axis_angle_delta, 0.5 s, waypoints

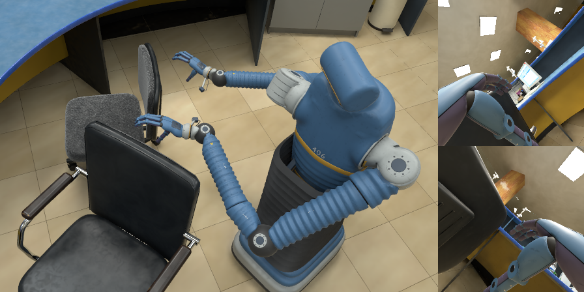R 0 -928 662, 20 -77 -61, 16 -59 79, 116, tips 15 -27 139, 23 111 142, 6 111 142, -10 112 137. L 471 -575 820, 56 -60 -57, -39 42 -82, 116, tips 15 27 139, 23 -111 142, 6 -111 142, -11 -112 138. Camera 1102 365 2123, -48 -42 -77, -73 68 8

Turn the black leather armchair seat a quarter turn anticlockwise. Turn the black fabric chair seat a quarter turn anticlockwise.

right position: -0.2 0.1 0.1; rotation: 0.54 -0.48 0.69 0.1; thumb: 0.0 0.0 0.0; index: 0.0 0.0 0.0; middle: 0.0 0.0 0.0; ring: 0.0 0.0 0.0
left position: -0.3 -0.1 0.1; rotation: 0.80 0.17 -0.57 0.2; thumb: 0.0 0.0 0.0; index: 0.1 -0.1 0.0; ring: -0.1 0.1 0.0
